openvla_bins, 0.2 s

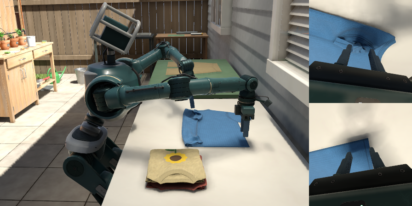R 378 120 1353, 1 96 29, -8 29 -95, 47. L 200 7 1698, 18 95 27, 9 -29 95, 46. Base. Camera 1387, -3 -95 -30

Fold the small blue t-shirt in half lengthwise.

129 133 129 128 129 126 108 125 133 130 128 128 126 108 128 128 128
